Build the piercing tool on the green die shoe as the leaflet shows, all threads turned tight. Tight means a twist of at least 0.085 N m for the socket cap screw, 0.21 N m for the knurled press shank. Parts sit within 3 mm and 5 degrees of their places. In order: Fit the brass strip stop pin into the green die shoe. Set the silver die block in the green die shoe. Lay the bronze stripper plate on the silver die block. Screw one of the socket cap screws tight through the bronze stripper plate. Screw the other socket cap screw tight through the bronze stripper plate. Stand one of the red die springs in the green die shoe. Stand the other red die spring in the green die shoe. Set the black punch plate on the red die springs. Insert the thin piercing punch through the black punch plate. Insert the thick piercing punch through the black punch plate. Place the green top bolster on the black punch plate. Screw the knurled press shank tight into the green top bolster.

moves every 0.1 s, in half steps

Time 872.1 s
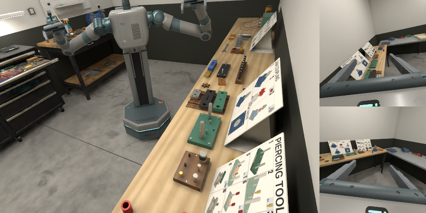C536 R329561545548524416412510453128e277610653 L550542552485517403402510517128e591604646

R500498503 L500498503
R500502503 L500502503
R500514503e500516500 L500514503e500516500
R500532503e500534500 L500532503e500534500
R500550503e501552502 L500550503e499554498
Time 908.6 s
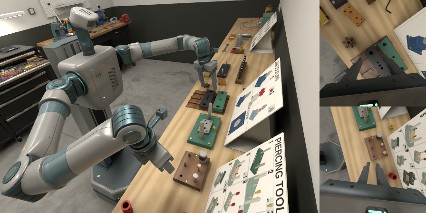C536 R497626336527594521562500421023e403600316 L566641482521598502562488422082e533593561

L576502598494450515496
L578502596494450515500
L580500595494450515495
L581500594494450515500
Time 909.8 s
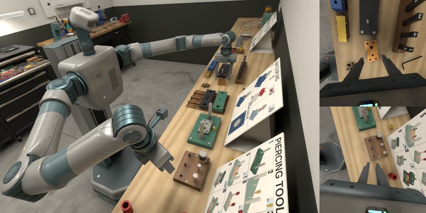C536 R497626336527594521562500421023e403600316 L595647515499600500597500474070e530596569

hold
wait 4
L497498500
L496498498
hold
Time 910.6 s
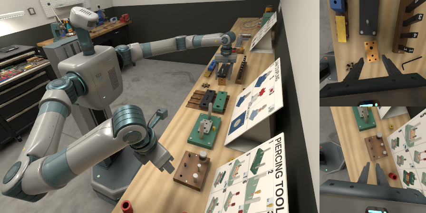C536 R497626336527594521562500421023e403600316 L595648515500600500597500474070e530596569

hold
hold
hold
L497516500
L497534500500500500496
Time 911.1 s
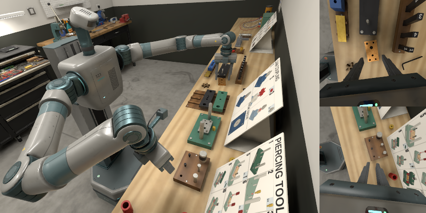C536 R497626336527594521562500421023e403600316 L595648515500600500597500474070e530596569

L498546501
L498546501
L498534501
hold
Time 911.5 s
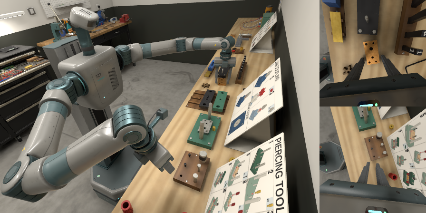C536 R497626336527594521562500421023e403600316 L595655515500600500597500474066e530600570

hold
L498500501500500500460
L498500501500500500460
L498498501500500500460
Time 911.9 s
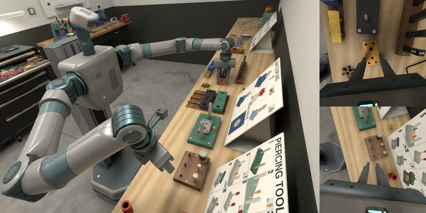C536 R497626336527594521562500421023e403600316 L595656515500600500597500474050e530600570

L497498500500500500490
L497498500502500499490
L497498500502500499490
hold
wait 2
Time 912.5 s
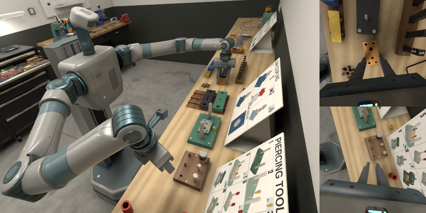C536 R497626336527594521562500421023e403600316 L595656515500600500597500474050e530600570

hold
L494470499500504500500
L490442493500508500500
L478430481500522500500
L465436467500536500500
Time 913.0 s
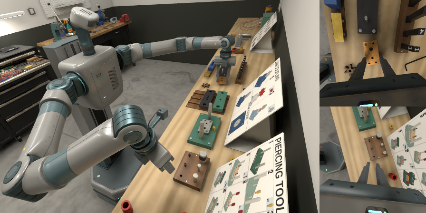C536 R497626336527594521562500421023e403600316 L594651514500600500596500471050e530598570

L453454458500548500500
L451468452500552500500
L448476451500554500500
L448480451500556500500
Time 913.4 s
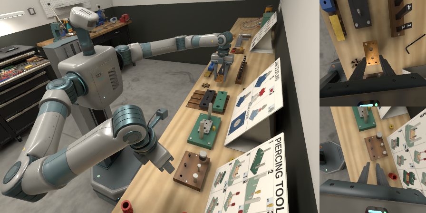C536 R497626336527594521562500421023e403600316 L587645508500600500585500448050e531596569

L448482451500556500500
L448482451500556500500
L448482451500556500500
L448482451500556500500
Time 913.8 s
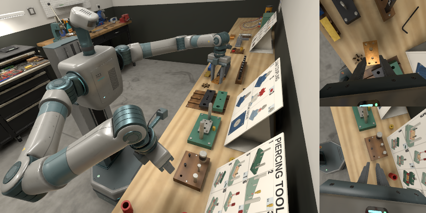C536 R497626336527594521562500421023e403600316 L580643500500600500566500425050e531596567

L448482451500554500500
L448482451500554500500
Re506500501 L448482451500556500500e507470482
L448482451500556500500e507470480
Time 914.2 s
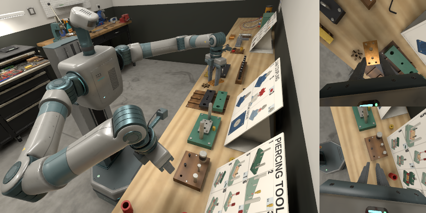C536 R497626336527594521562500421023e403600316 L572641493500600500542500409050e532595565

L450482450500556500500e508474477
L450484450500554500500e508484474
L451486449500554500500
L453486448500556500500e511484464
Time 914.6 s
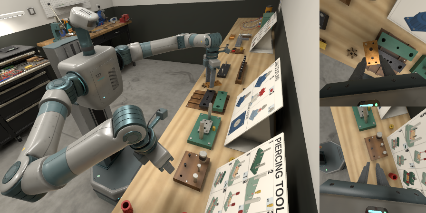C536 R497626336527594521562500421023e402600316 L565639485500600500514500401050e533591562

L455486447500556500500e509474466
L456488448499556498500e509474463
L456490448499556498500
L456490448500556500500
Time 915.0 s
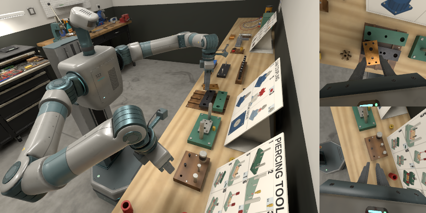C536 R497626336527594521562500421023e402600316 L559638477500600500485500401050e534587557

L457490447500554500500
L459492446500554500500
L461492445499554498500
L461492445497556500500
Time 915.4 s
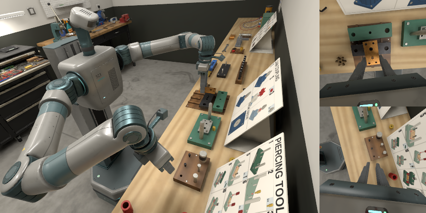C536 R497626336527594521562500421023e402600316 L553637468500600500457500410050e536587550

L463494445497556500500
L463496445498556501500
L465498444500556500500
L465498444500556500500
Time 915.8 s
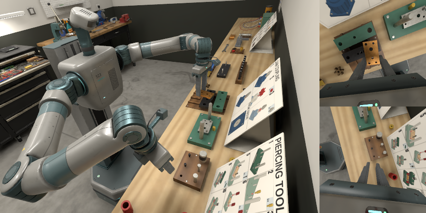C536 R497626336527594521562500421023e402600316 L547637460500600500433500426050e537587543

L467498443499554498500
L467498443499554498500
L468498441499554498500
L469500443500556500500
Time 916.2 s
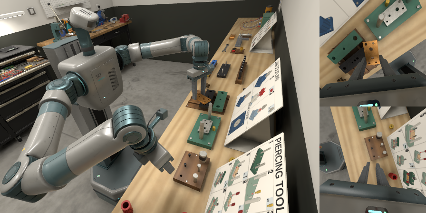C536 R497626336527594521562500421023e402600316 L542637451500600500415500448050e538587534

L471500442500556500500
L471502442500556500500
L471502442497556500500
L471502442497554500500
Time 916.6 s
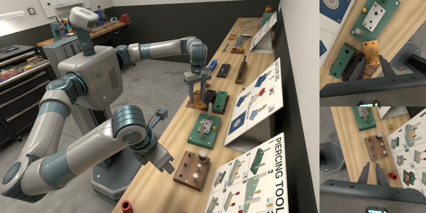C536 R497626336527594521562500421023e402600316 L538638442500600500403500475050e538588525

L470502440497554500500
L471502439499554498500
L471502439499556498500
L473502441500556500500
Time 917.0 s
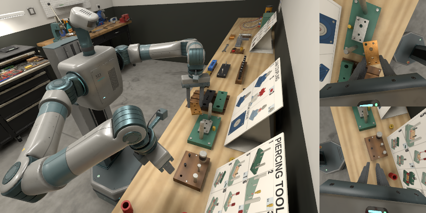C536 R497626336527594521562500421023e402600316 L534639432500600500400500504050e538588516

L475502441500556500500
L480504440500554500500
L496504435497552500500
L517506432497546500500
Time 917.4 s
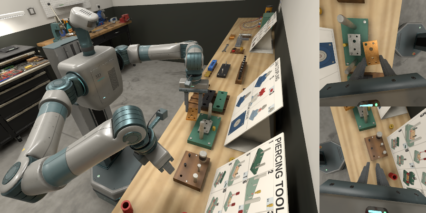C536 R497626336527594521562500421023e402600316 L531640423500600500405500532050e536588506

L543506437497532500500
L559508445
L571508454499508498500
L571506461
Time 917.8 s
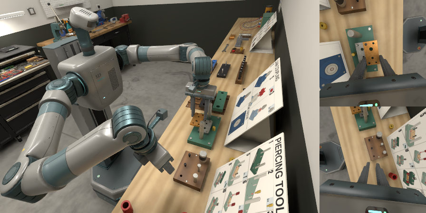C536 R497626336527594521562500421023e403600316 L539641413500600500411500545050e534589498

L553502475
hold
hold
L504496502
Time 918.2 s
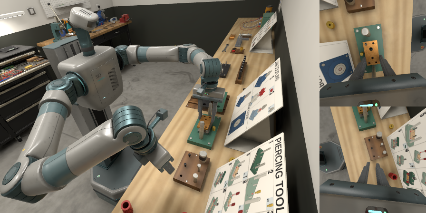C536 R497626336527594521562500421023e402600316 L545642410500600500411500546050e533588494

hold
hold
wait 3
L499496506
hold
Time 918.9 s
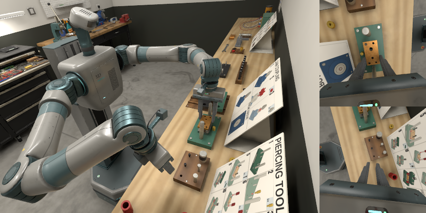C536 R497626336527594521562500421023e402600316 L546642410500600499411501545050e533588494

hold
hold
hold
L501500502501500502500
L501504502
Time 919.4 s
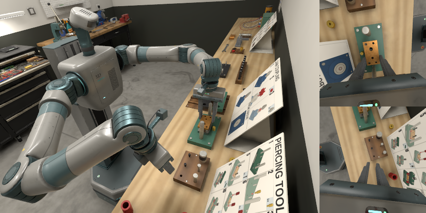C536 R497626336527594521562500421023e402600316 L546642410500600500411500545050e533588494

L501510502
L501512502
L500512503
L500512503
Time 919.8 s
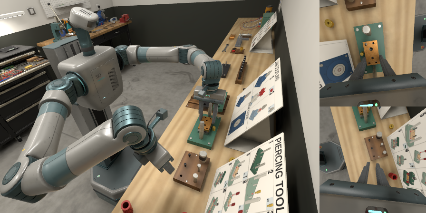C536 R497626336527594521562500421023e402600316 L546645410500600500411500545050e533589493

L500514503
L500514503
hold
hold
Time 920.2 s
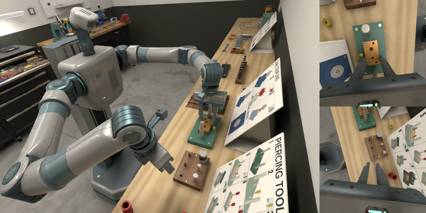C536 R497626336527594521562500421023e402600316 L546647410500600500411500546050e533591493

hold
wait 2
L497500502500500500510
L497500502500500500507
hold
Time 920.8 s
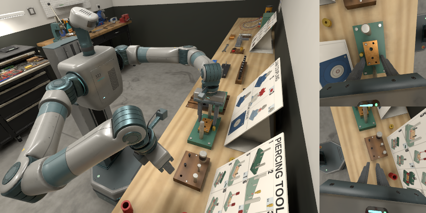C536 R497626336527594521562500421023e403600316 L546647410500600500411500546060e533591493

hold
hold
L500498503
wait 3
R506500515496490501500 L498464501
R516504528492478503500 L498428504
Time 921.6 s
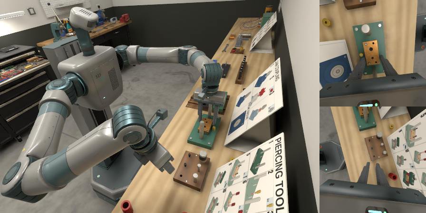C536 R497627337526594521563500422023e403600316 L546646410500600501411500546057e533591493

R526508541486464505500 L498388504e490428487
R533510550485456506500 L500372513498498501500e490406500
R537510555483452508500 L507382540493486500500e503414543
R538512557483450508500 L514406575486474501507
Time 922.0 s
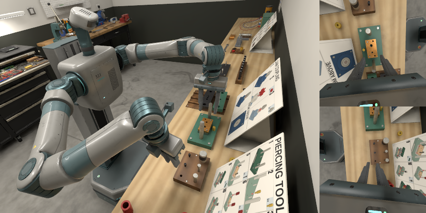C536 R502629343519596519579497438023e412599319 L547628412500600499410500543057e532579494

R538512557480450507500e576472528 L522444606480462500500
R539512558480450507500e571460527 L528474627477456500500
R538510557480450507500e567452529 L529494634476454501500
R538512554483450508500e574458534 L528502637476452501500
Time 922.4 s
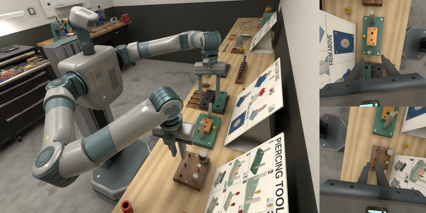C536 R508631352510599513592496461023e423594323 L551624430502599487402505522064e537577517

R537512552483448508500e571454537 L528504637476452501500
R538512554483448508500e570460540 L530504635476452501500
R538512554480450507500 L531506637476452501500
R539516551482452506500e572472546 L531506637476452501500
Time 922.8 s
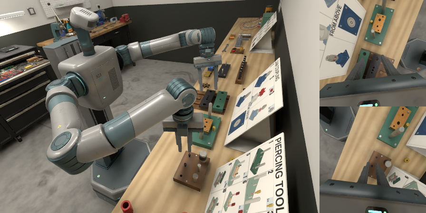C536 R514633360503600506599497488023e433588328 L556624450507597475400506496064e537582544

R533534543485458506500e556490538 L531506637476452501500
R524548532489468506500 L531506637476452501504
R512546519 L530504635474452499500
L530504633477452500500e433524651
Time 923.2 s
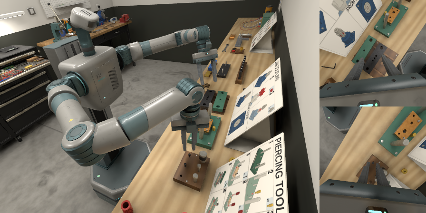C536 R518639365500600500600500504023e440587333 L561626471514593465405504470068e530587570

R500512503 L527502622479456498500
R498502501499498498500 L523502603483464500500
L515500569487476500500
L506500538493486500503
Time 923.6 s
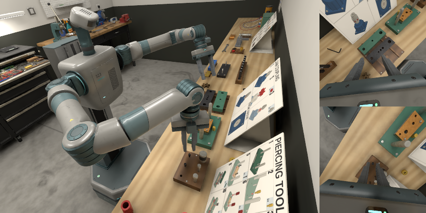C536 R519640365500600500600500506023e441587333 L565626486521589460412500453069e520590588

hold
L498498504
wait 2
R497498500
hold
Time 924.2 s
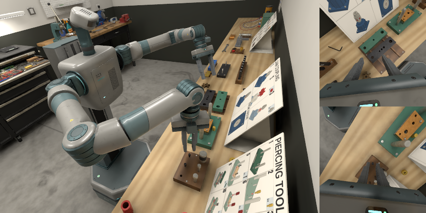C536 R519640365500600500600500506023e441587333 L565626487522589460413500451071e519590590

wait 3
R496500498 L496498495
hold
hold
R496498498
hold
hold
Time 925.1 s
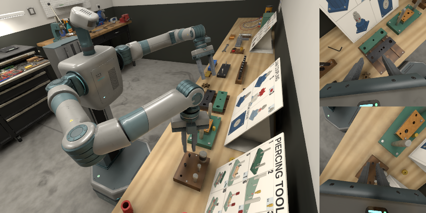C536 R518640365500600500600500506023e440587333 L565626487522589460413500451071e519590590

R499516498 L497496500
R499534496501502502497
R499548496
R499546496
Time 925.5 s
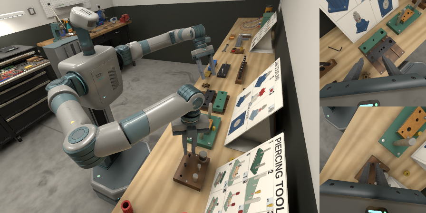C536 R519645364499600500600501505020e440589333 L565626487522589460413500451071e519590590

R499534498
hold
hold
R497500500500500497480
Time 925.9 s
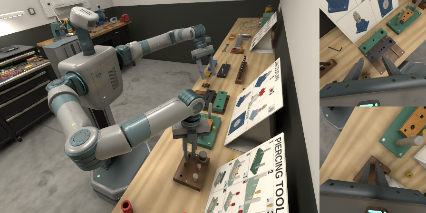C536 R519649364499600500600501505009e440592333 L565626487522589460413500451071e519590590

hold
hold
R497498500500500500500
hold
hold
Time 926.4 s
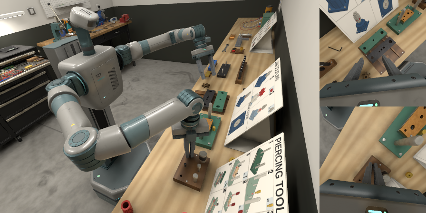C536 R519649364500600500600500505008e440592332 L565626487522589460413500451071e519590590

hold
R498476501
R498454501
R498432504500496500500
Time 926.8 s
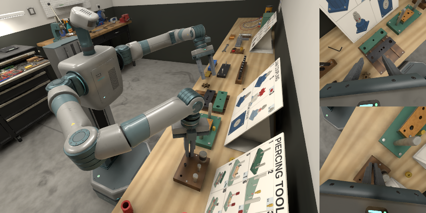C536 R519646364500600500600500505008e440591333 L565626487522589460413500451071e519590590

R499426508500492500500
R499438526500480500500
R503456543500468500500
R505472559500456500500
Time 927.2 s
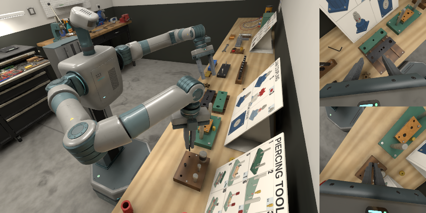C536 R519637367500600500599500512008e442586334 L565626487522589460413500451071e519590590

R505484566500450500500
R505488569500448500500
R506490571500446500500e531486527
R507490570500446500500e529474528
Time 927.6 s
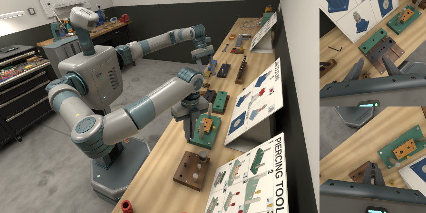C536 R520635377500600500593500538008e446584338 L565626487522589460413500451071e519590590

R509490568502446499500e530472530
R512490566502448499500
R515490564503448500500
R520490563500448500500
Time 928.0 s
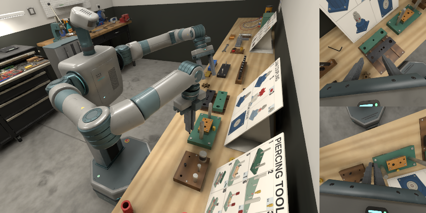C536 R522633387500600500578500562008e451581342 L565626487522589460413500451071e519590590

R523492560500446500500
R529492558500446500500
R532492556500446500500
R537492552500448500500
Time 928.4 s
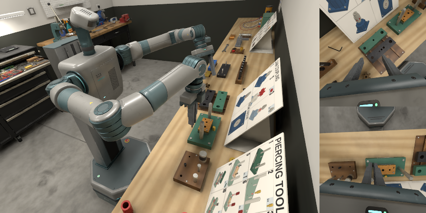C536 R527632396499600500558500581008e457580349 L565626487522589460413500451071e519590590

R541492551499448498500
R545490549500448497500
R547490549500448497500
R549490548502446499500
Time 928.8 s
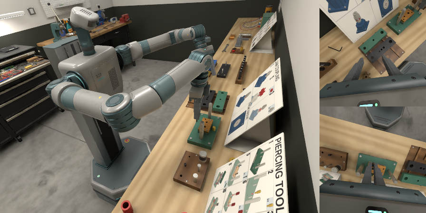C536 R533631404500600500534500594008e464579357 L565626487522589460413500451071e519590590

R551490547500446500500
R551494547499446498500
R548502544499450498500
R538524534500460497500
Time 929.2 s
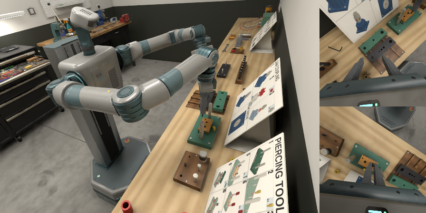C536 R541631411499600500506500600008e470579367 L565626487522589460413500451071e519590590

R525542523500472497500
R512540513
R505526506
hold
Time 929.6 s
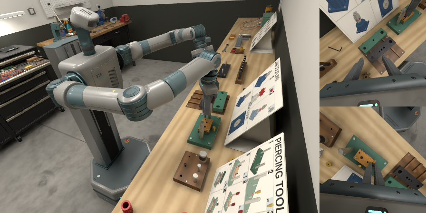C536 R545636414500600500494500600008e473582370 L565626487522589460413500451071e519590590

R497502500
hold
hold
R499502496501500502500
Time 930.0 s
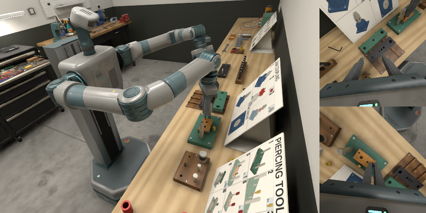C536 R545637414500600500494500600008e473582370 L565626487522589460413500451071e519590590

R499504496
R499504496
hold
hold
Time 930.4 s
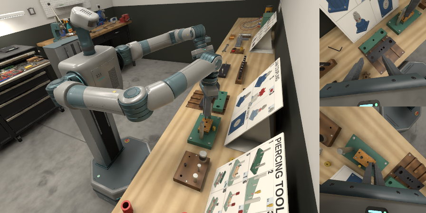C536 R545638414500600500494500600008e473583370 L565626487522589460413500451071e519590590

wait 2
R499500498498500501500
R499506498
R497514500
hold
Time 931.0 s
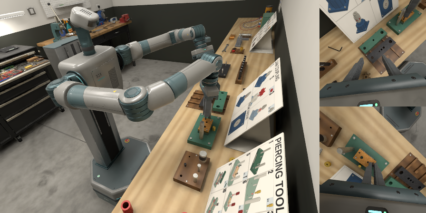C536 R546638414499600500494500600008e473583371 L565626487522589460413500451071e519590590

hold
hold
hold
R497512500
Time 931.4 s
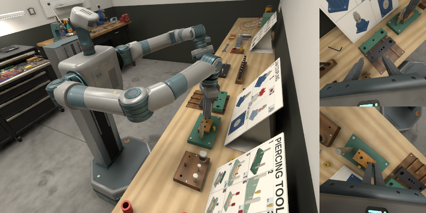C536 R545640414499600500494500600008e473584371 L565626487522589460413500451071e519590590

R497524500
R497530500
R497524500502508499500
R497514500502546499500
